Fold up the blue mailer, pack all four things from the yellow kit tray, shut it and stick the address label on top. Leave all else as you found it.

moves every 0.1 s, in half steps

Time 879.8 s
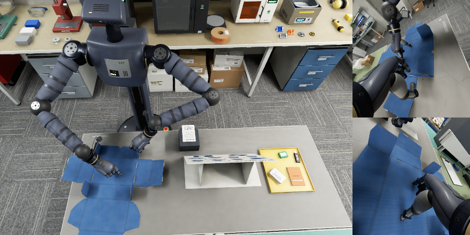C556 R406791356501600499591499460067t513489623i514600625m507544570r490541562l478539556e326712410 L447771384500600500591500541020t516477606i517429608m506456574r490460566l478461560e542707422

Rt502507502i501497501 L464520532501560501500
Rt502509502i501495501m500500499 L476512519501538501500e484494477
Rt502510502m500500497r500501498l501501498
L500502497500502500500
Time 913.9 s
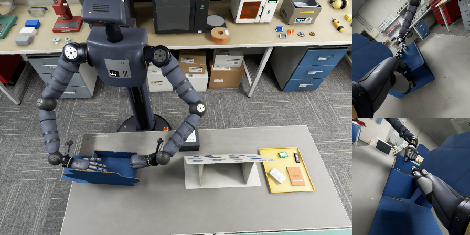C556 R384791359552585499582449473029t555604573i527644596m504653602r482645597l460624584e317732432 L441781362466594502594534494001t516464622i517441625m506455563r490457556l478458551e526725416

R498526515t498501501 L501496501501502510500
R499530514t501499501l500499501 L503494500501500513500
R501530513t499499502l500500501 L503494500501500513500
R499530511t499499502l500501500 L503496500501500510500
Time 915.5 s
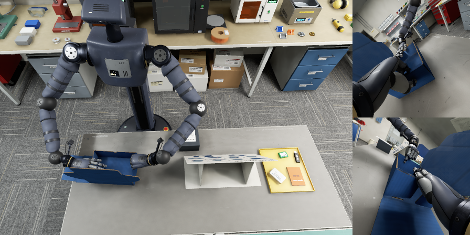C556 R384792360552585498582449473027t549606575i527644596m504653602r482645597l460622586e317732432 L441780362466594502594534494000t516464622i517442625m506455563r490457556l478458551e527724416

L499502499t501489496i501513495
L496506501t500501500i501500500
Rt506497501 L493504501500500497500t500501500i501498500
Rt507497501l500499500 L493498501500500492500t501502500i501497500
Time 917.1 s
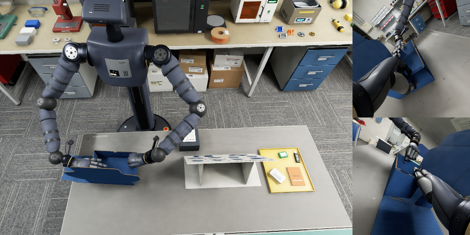C556 R384792360552585498582449473027t549606574i527644596m504653602r482645597l461622587e317732432 L439780363476597502597524494005t515469623i517443623m507456569r490459561l479460555e526721413

Lt501492498i500503499m500500497r500500497l501499498
Rt504497502 Lt500496500i499499501m500500497l501499498
Lt500499500i499497501m500500497r500499498l500499498
Rl499501498 Lt500501500i499496501r499499499
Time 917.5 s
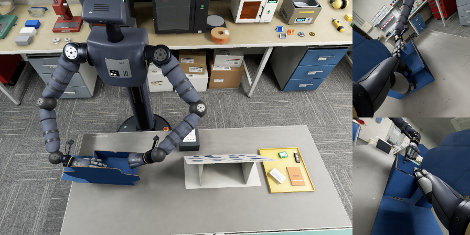C556 R384792360552585497582449473027t548606575i527644596m504653602r482645597l461620589e317732432 L439779363476597502597524494008t515471624i516439625m507456565r490459558l479459553e526721413

Rt504498501l499501497 L497502497m500500501r499499501l500500501
Rl499501497 Li500499500m500500503r500500502
Rt504499501l498502496 Lt500499500r500500503l500501502
Rt504499501l498503494 Lm500500503l500501502
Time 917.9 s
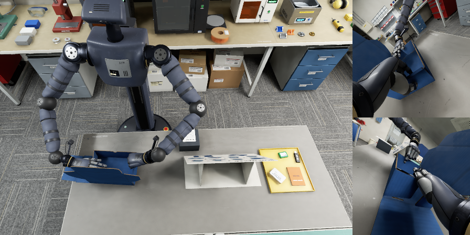C556 R384792360552585498582449473027t548606575i527644596m504653602r482645597l460621588e317732432 L439779363476597502597524494011t515473624i515437625m507456568r490459560l478460555e526721413

Rt503499501l498504494 Lt500500501m500500503r500501502l500501502
Rt505498501l498504493 Li500501500r500501502l501500502
Rl499504493 L500504497500500503500t501493499i501504499m500500502
Rt505497501l499504492 L503504497501500510500t502482495i502514496m499500500l501500500
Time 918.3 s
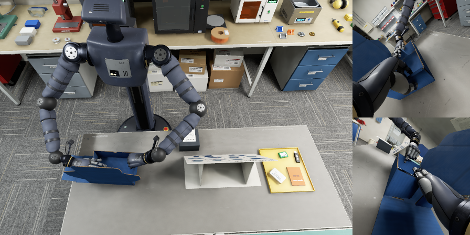C556 R384792360552585497582449473027t550606575i527644596m504653602r482645597l460625582e317732432 L439779363474597501596526494011t515473624i516437625m507457570r490459563l479460557e526721413

Rl499503493 L506504497501500516500t503472490i504524491m500500497r500499498l500499498
Rt506497501l499503494 L506504497502500520500t503470488i504526489r500500497
Rt510496501l498502494 L504502499502500523500t503473488i504523489m500500497l500500498
Rt509496501l499502494 L504502499502500526500t503474489i504524489m500500497r500500497l500499498
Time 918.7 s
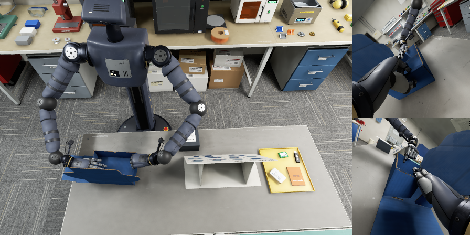C556 R384792359552585498582449473028t550605574i527644596m504653602r482645597l459628578e317732432 L440780363460592502591540495001t516465622i518442624m507457567r490459560l478460554e527726417

Rt508496501l499502495 L501504499502500523500t502476490m500500497l500499498
Rl499501496 L500504497500500518500i504525488m500500497r500499497l500499498e494516508
Rt507497501l499500497 L500502497501500513500m500499498l500499498
Rt506497501l499500497 L497502497501500507500
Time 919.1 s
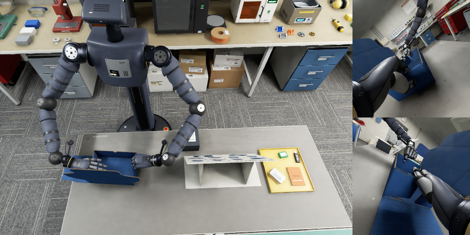C556 R384792359552585498582450473028t551605574i527644596m504653602r482645597l459629577e317732432 L441780363449586503586551495000t515464622i516442624m507456564r490458557l478458552e526729420

Rl499500498 Lm500499499r500499499
Rt504498501l499500498
Rl499500498
Rt504498501l500500498
Rt503499501l500500499
Rt502499501l500500499 L496500498500500497500
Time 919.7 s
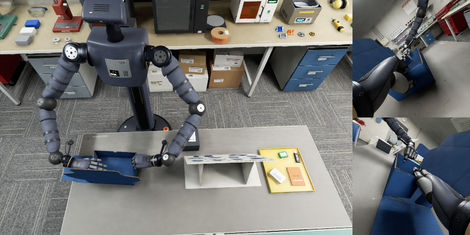C556 R384792360552585498582450473028t550606574i527644596m504653602r482645597l459628578e317732432 L441780363449586503586551495000t515464622i516442624m507455563r490458556l478458551e526730420

Rt502499501l499500498 L496502498501500489500
Rl499500498 L493504498500500482500
Rl499500498 L493508498498502477500
Rt503498501l500500498 L493514498498500480500
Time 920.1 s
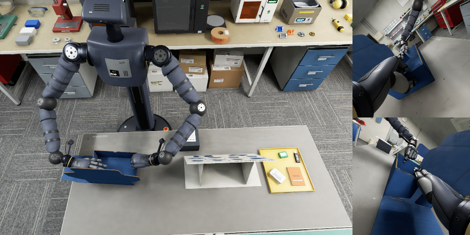C556 R384792360552585498582450473027t548606574i527644596m504653602r482645597l459628579e317732432 L441780363461592502592539494000t515464622i516443624m507455563r490458556l478458551e527726417

Rl500500498 L496522498501500486500
Rl500500497 L496532498500500492500
Rt504498501 L497538500
Rt506498502 L499544499
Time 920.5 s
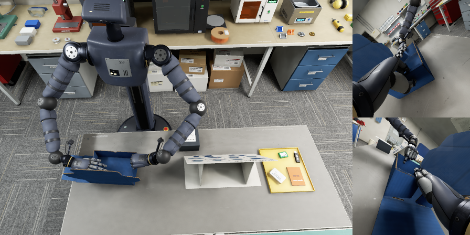C556 R384792360552585499582450472026t545607574i527644596m504653602r482645597l459627577e318732432 L440781363464593501593536494000t516463622i516442624m507455563r490458556l478458551e527725416

Rt505498502l500496503 L499548499
Rt506498502l500498504 L500550500
Rl500498504
Rt505497501l501499503
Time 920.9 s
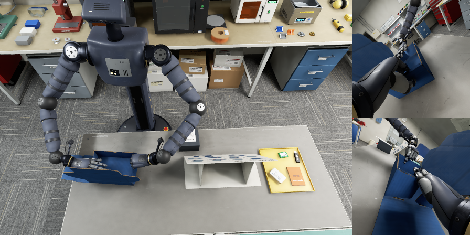C556 R384792361552585499582450473027t548606574i527644596m504653602r482645597l459626579e318732432 L440781363464593500593536494000t516463622i516442624m507454562r490458556l478458551e526725416

Rt502498501l501498503
Rt504498501l501498503 L499550501
Rt508497502l500498503
hold
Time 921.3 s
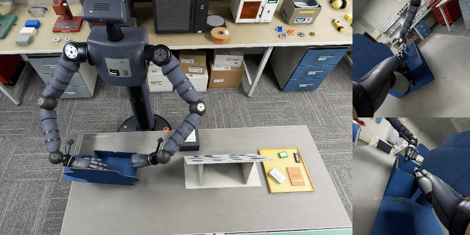C556 R384792360552585498582450473027t549606574i527644596m504653602r482645597l460624582e318733432 L440781363464593500593536494000t516463621i516442624m507454562r490458556l478458551e526725416

Rt507496502l500499503 L499544501t501487496i502516494m500501500
Rt505497501 L499530499504502496500t500498499i500503499m500500501
Rt506497501 L499516499505504493500t500501500i500499500
Rt507497501l500498503 L496506498503502492500t500503500i500498500e499486490
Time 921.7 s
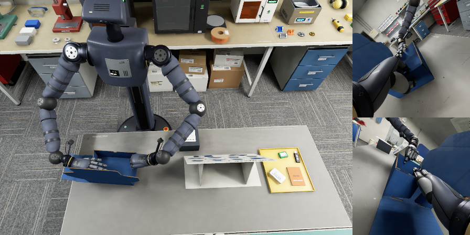C556 R384792360552585498582449473028t550605575i527644596m504653602r482645597l460624583e317733432 L440781363466594502594534493002t516464622i516440625m507454562r490458556l478458551e526725416

L494498500502500490500t500502500
R497528506 L492494500501500486500
R497530503t505498500l499497503 L490490498501500483500
R496530501t504498500 L492490497499500484500
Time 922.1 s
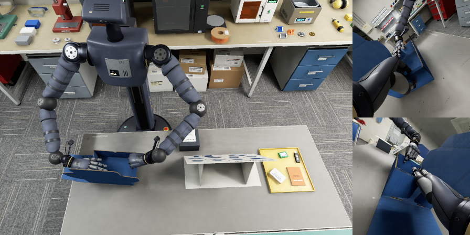C556 R384792359552585497582449474029t553604574i527644596m504653602r482645597l460623585e318732432 L439779363476597502597524493006t515468622i516440624m507454563r490458556l478458551e526721413

R496530501t503499500l499498502 L494496497499500490500
Rl499499501
Lt501497499
Rt500499501l499499501 Lt501496499
Rt499500500
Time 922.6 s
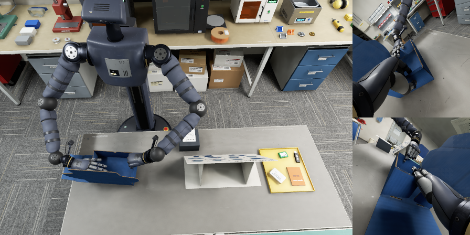C556 R384792359552585496582449474028t552605574i527644596m504653602r482645597l460623585e318733432 L439779363479598501598521493006t516467622i516440624m507454563r490458556l478458551e526719412

Rt499500500
Lt500502502i499499501m500502508r500502507l501503507
Rt500500501 L497502497501500501500t500506502i500501501m499503511r500502510l501503508
L497504497500500506500t499506502i500502501
L500506497500500506500i501505500
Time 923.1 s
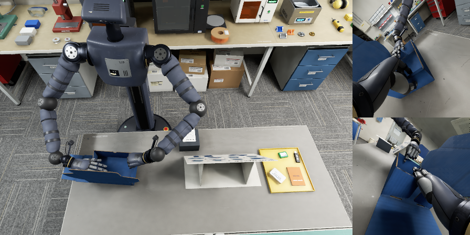C556 R384792359552585496582449475027t551606574i527644596m504653602r482645597l460623585e318733432 L439779363477597501597523493008t515472624i516440626m506457573r490460565l479461559e526720412

L504508496i501505500l500500501
R497524508511500498500t501499501 Li500506500
R496522514517502498500t500499501 Li500505500
R496520517517502498500 Lt501493499i501507497r500500499
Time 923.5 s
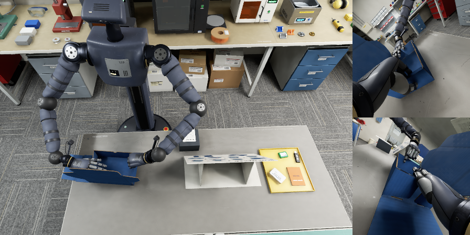C556 R384792360552585498582449473027t550606574i527644596m504653602r482645597l460623585e317732432 L439779363476597501597524493009t515473624i516443627m506457574r490460566l479461560e526720413

R496520517517500498500t500500501 Lt501483496i503516493m501500498r500500497l500500498
R499520517t500500501 Lt503473491i505525487m501500497l501500497
R501522516 Lt503472488i506529484r500500497
R501522516t500499500 Lt503473489i506530484m500500497r500500497l501499497
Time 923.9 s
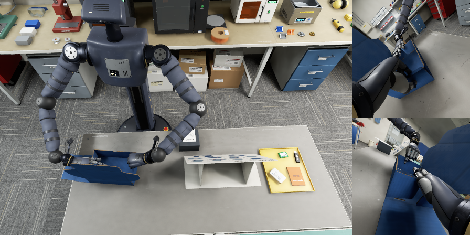C556 R384792362552585501582450470027t549606575i527644596m504653602r482645597l460623585e316732433 L440779363476597501597524493001t516467623i516445625m507457572r490460563l479461557e526720413

R499522517 Lm500500497
R499524514504500499500t504498500 Lm500500497r500500497l500500498
R499526511499500499500t508497501 Li506527485m500500497r500500497l500500498
R500528508494500500500
